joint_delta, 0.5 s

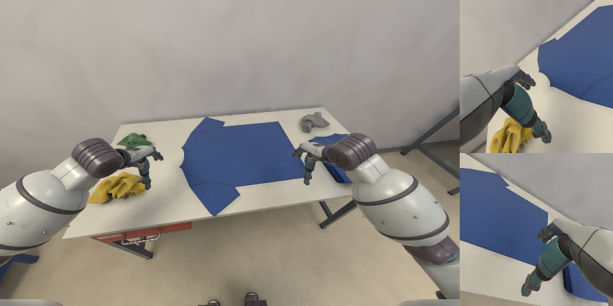R joints 22 47 -8 131 33 -85 34, 561 -310 963, 0 0 -100, 100 0 0, 119, tips 21 -14 152, 30 130 154, 6 130 155. L joints 19 58 -11 133 36 -78 42, 538 324 965, 1 0 -100, -100 1 -1, 119, tips 21 14 152, 30 -130 154, 6 -130 154. Torso joints 524. Base. Head 0 48. Camera 160 2 1497, 67 0 -74, 0 -100 0

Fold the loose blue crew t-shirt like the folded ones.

R499500501498502502499500t500500500i500500500 L503498497500499497500500t500500500 B535441519
